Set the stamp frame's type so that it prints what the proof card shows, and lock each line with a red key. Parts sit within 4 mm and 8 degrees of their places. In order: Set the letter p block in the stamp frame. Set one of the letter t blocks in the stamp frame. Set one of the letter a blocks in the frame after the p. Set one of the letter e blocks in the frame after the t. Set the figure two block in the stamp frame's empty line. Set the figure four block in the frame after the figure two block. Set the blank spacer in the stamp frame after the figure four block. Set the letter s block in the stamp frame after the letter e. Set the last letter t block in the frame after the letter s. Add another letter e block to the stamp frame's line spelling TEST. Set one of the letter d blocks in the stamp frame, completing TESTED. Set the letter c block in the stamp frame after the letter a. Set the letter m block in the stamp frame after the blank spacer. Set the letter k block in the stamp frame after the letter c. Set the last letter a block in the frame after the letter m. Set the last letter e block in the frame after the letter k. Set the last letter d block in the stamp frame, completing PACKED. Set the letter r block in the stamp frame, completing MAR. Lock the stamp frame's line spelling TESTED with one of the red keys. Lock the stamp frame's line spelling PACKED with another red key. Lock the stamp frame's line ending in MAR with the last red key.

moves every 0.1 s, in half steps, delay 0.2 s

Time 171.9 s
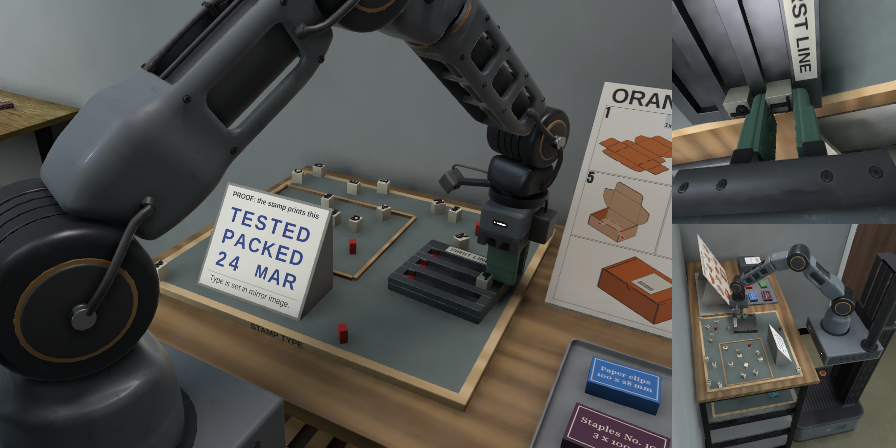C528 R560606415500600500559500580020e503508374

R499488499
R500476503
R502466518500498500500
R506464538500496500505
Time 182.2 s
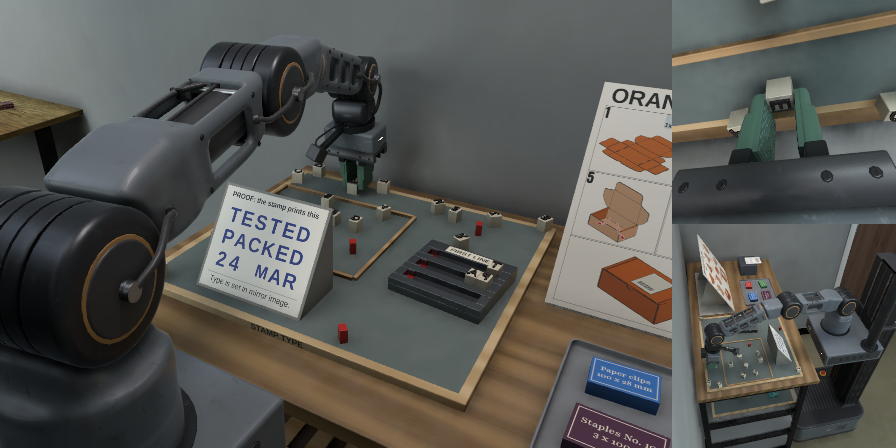C528 R514609494507599512414500550020e480544410

R500500500500500500493
R500500500500500500504
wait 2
R500484500
R503464497500498500500
R512450481500488500500
R523452456499476501500
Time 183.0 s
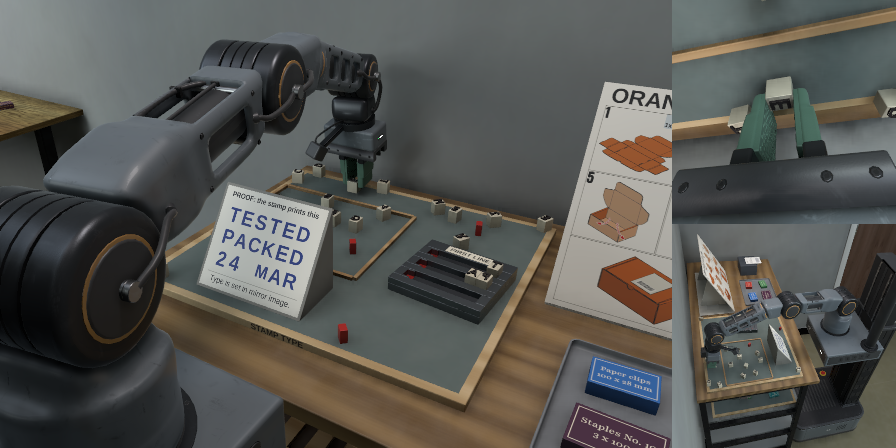C528 R514605494507599512413500550019e480541410

R538466427497458500500
R550486402496444502500
R556496389496438502500
R559498386496434502500
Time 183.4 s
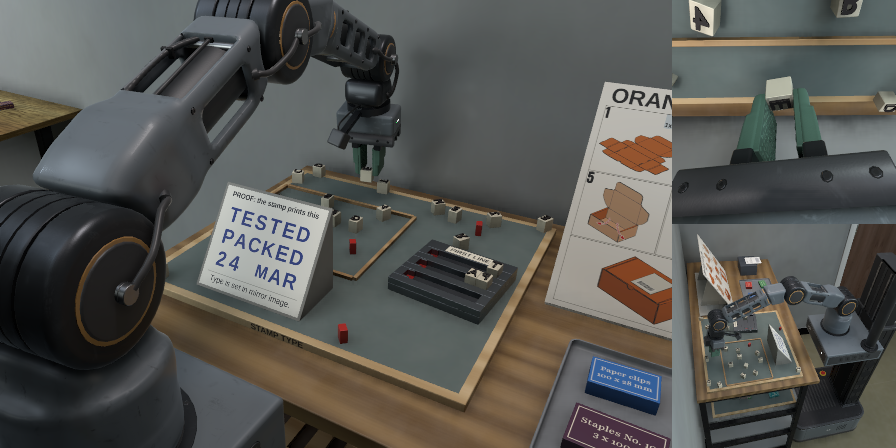C528 R521598480503599512403500523019e484522402

R557498388497434500500
R557500388499434501500
R559498386499434501500
R557498388500434503500
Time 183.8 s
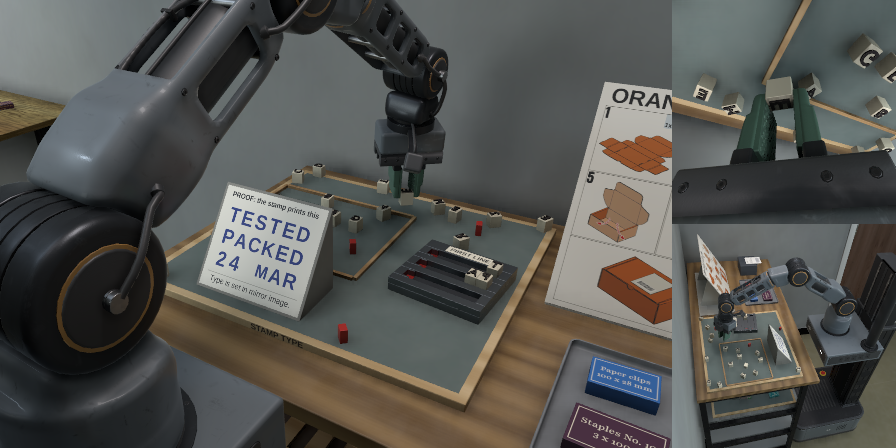C528 R534598455497599511403500475019e490510389

R556498389501434501500
R556500392503436503500
R547502411503446503500
R536506433501458501500
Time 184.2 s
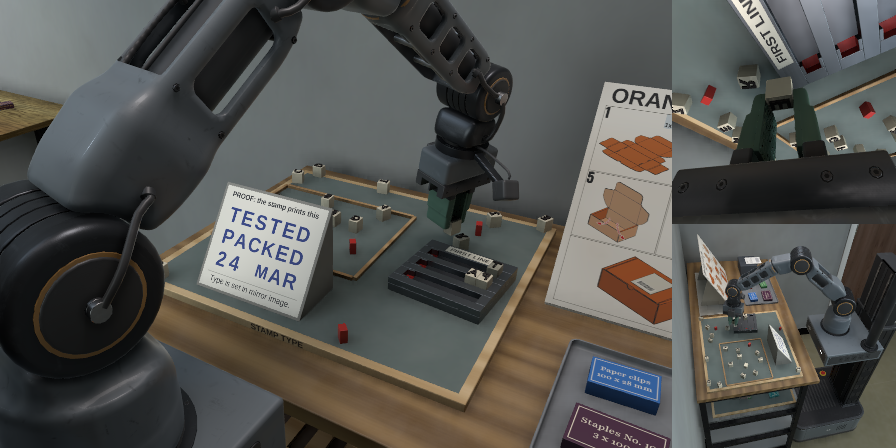C528 R546597431491599510426500433019e497505378

R519508463501476499500
R508512485500490500500
hold
hold
